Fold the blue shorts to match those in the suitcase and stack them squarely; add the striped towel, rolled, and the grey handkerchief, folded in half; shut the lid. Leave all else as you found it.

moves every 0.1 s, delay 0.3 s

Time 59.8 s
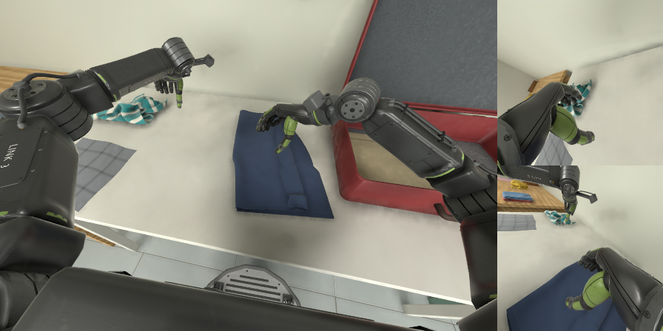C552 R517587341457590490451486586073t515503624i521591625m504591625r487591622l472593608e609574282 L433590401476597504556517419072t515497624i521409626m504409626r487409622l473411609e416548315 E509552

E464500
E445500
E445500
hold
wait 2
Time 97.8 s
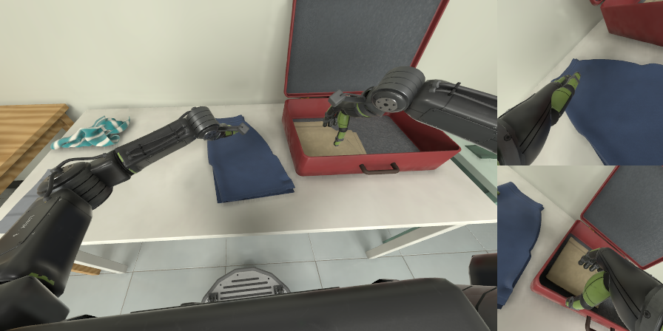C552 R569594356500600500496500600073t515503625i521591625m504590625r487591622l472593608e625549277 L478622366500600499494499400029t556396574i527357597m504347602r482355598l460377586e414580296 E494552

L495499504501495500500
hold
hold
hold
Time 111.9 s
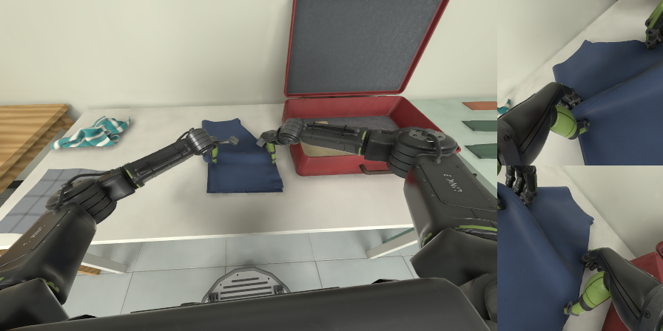C552 R523641378499600501459499591087t515493623i521596625m504594625r487593622l473593608e590570309 L466641371500600502513502401029t516472623i521428625m504428625r488432622l472430610e414589292 E494552

R501506500t501510497i500487498m500488499r500484500l500484501 Lt500516499i500490499m499490500r500493499
Rt499498501i500490499m500490500r500485500l500485500 Lt500512499i500493499m499493500
R503506497t499494502i500493499r500489500l500490499 Lt501508499r500499500
Rt499492502i500497500m500499501r500497500l500498500 L498505497t501493501i500503501m500501501r500505500l500503501
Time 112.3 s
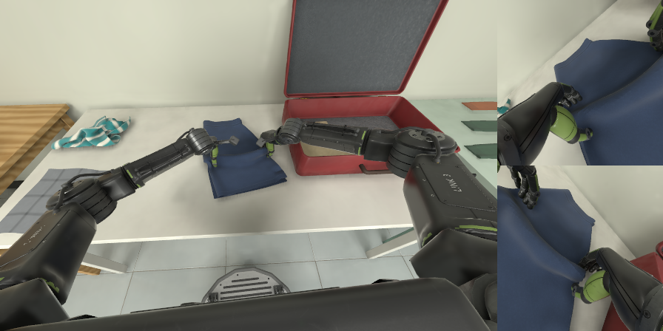C552 R522641378499600501459498591032t517534621i521579625m504582624r487586622l473588609e590570310 L467641371500600501513501401066t515493625i521411626m504411625r488411622l472408608e414589293 E494552

Rt499485503i500504501m500507502r500507500l500506501 Lt501475500i500513501m500507501
Rt499477503i500512501m500514501r500516500l500513501 Lt502461497i499520500m500511500
Rt499476501i500514500m500515500r500516500l500513499 L498506498t503461494i499520499m500512499
R502507498t500477500i499513499 Lt502473493i500518497m500513498r500509500l500508499
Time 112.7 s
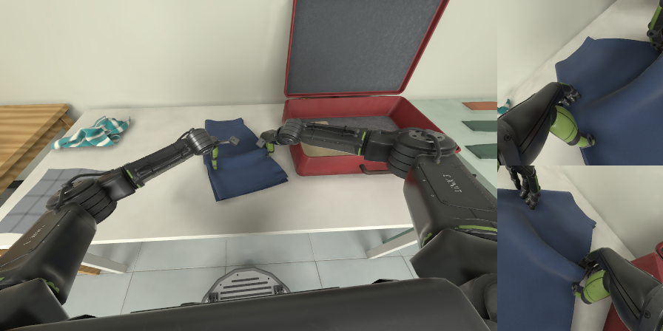C552 R522641378499600502459497591028t516530622i521575625m504573625r487571622l473574610e591570309 L467641370500600501512501401078t515500624i521408625m504407625r488411621l472411609e414589292 E494552

Rt500481499i499508499l500505499 Lt501492498i500515498m500512500r500515500l500514499
Rt500485499i499505500l500502500 Lt499504502i500509499r500515500l500514499
R502506497t500489499 Lt499508503m499505501r500511500l500508500
R502505497t500506501i500496501m500498500r500494500l500495500 L499506497t499508502i500502500m499501500r500504500l500503500
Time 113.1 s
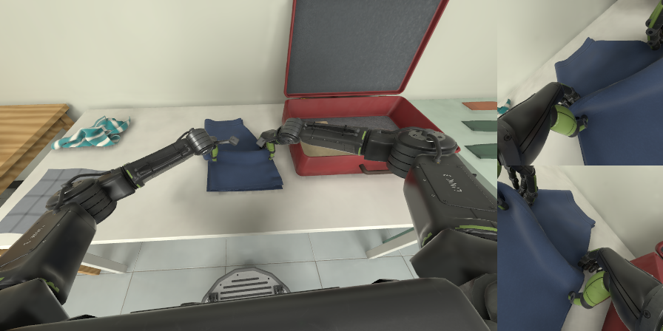C552 R522641378499600501459498591062t515511624i521588625m504588625r487588622l473587609e590570309 L467641371500600502513502401023t517461620i521425625m505421624r488416621l473415610e414589292 E494552

Rt501524500i500488500m500495500 L499506497t499515503i500494501m500494501r500493501l500493501
Rt502537496i500481499m500491499 Lt499523503i500486501m500487501r500485500l500487501
R501506499t502541493i500479498m500491499 Lt499524502i500484501m500486501r500484500l501486500
Rt502526494i500483498m500490499r500493500l500493500 Lt499522501i500485501m500488501
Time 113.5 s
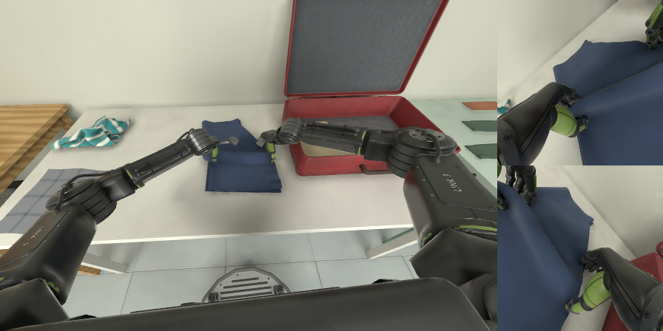C552 R522641378499600501459499591074t515501624i521591625m504588625r487586622l473586610e590570309 L467641371500600502513502401022t516467622i521431624m504429624r487431622l473429609e414589292 E494552

Rt500507499m500491500r500488500l500488500 Lt499518500i500490500m500492501l500495499
Rt499495503i499493500m500492500r500487499l500488500 L498506497t500515499i500493499m500494500
R503506497t499492503r500490499l500491500 Lm499496500
Rt499491502i500498500m500499500r500497500l500497500 Lt501494500i500501500m499501500r500504500l500504500
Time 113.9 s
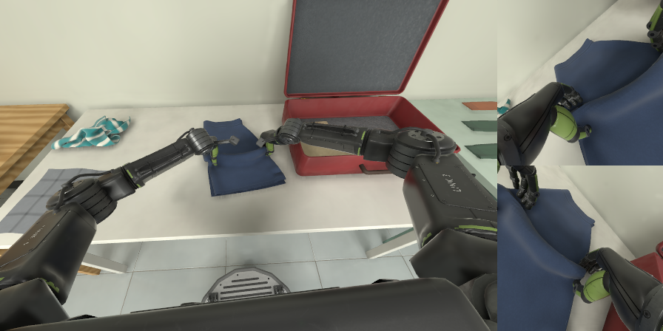C552 R522641379499600502459498591017t517541619i521571624m504576624r487579622l472580609e590570309 L467641371501600501513501401059t515489624i521415626m504414625r487414622l473413610e414589293 E494552

Rt499486503i500504501m500506501r500506501l500506501 Lt501476499i500509500m500506500
Rt499479503i500512501m500512501r500513501l500513501 Lt502463496i499517500m500510500
Rt499478502i500514501m500512501r500514500l500514500 Lt503460492i499520498m500512499r500502500l500502499
Rt499479501i500513500 Lt502476494i500516498m500511499r500508500l500507500
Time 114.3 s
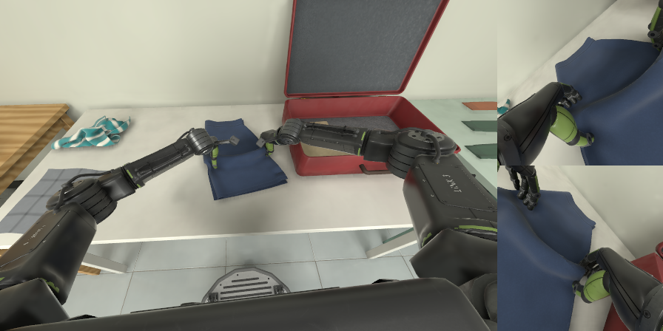C552 R522641379499600502459497591022t516533622i521570625m504571624r487569622l472571609e590570309 L467641371500600501512501401068t514496624i521413625m504412625r487416622l473415610e414589293 E494552

Rt499482500i500509499 Lt500495499m500509499r500512500l500511500
Rt500485500i499507500 Lt499506503i500506499m500506500r500512500l500511500
L499506496t499508503i500504500m499504501r500508500l500508500
R502506497t500499500i499500500r500495500l500496500 Lt499508503i500502501m499501501r500503500l500503500
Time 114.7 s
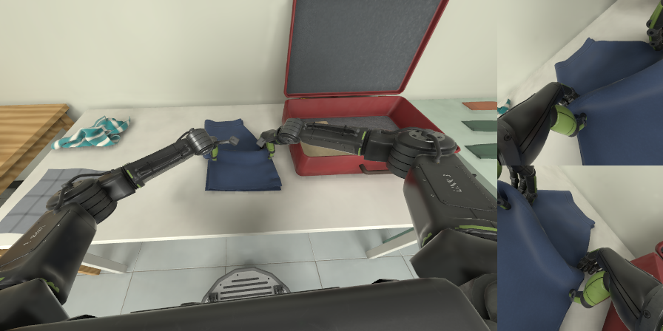C552 R522641379499600502459498591051t515516624i521582626m504583625r487583622l472585610e590570309 L467641371500600502513502401016t517458618i521428624m505425624r487420622l473419609e414589292 E494552

Rt501516500i500491500m500496500l500495500 Lt499513503i500496501m500496501r500495500l500495500
Rt502530497i500484499m500493499 Lt499520503i500490501m500490501r500489500l500490500
Rt503541491i500478498m500490498 Lt499520502i500488501m500489501r500489500l501490500
Rt502530492i500483497m500491498r500495500l500495500 Lt499519501i500489500m500490501r500492500l500493500
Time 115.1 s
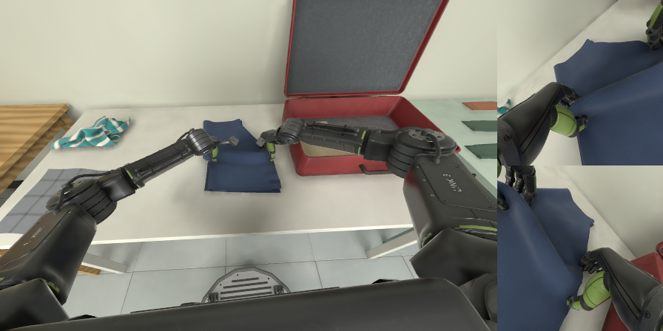C552 R522641378499600501459499591065t515506624i521587625m504584626r487583622l472585610e590570309 L467641371500600502513502401020t516465622i521431625m504430624r487431622l472430609e414589292 E494552

Rt500510497i500489498m500492499r500490500l500491500 Lt500516500i500491500m500493501l500495500
Rt499494504i500495500r500490500l500490500 Lt500514500
R503505497t498490505i499497501m500497501r500492500l500492500 L498506497i500495500
R503506497t499491504i499498501r500495500l500495500 Lm499497501
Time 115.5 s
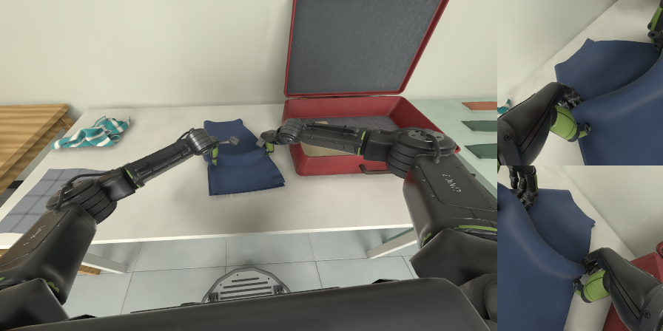C552 R522641378499600502459498591011t517544617i521569624m504572624r487576622l472578610e590570309 L467641371501600502513501401049t515484624i521420625m504419625r487419622l473418609e414589292 E494552

Rt499493502m500499501r500496500l500496500 Lt501504500i500497500
R503507498t500494501i500499500r500499500l500499500 L498505498t501493500i500503500m499501500r500505500l500505500
Rt500489502i500504501m500505501r500506500l500506500 Lt502477498i499511499m500505499
Rt500484502i500509501m500510501r500510500l500513500 L498506498t503463494i499518498m500509499
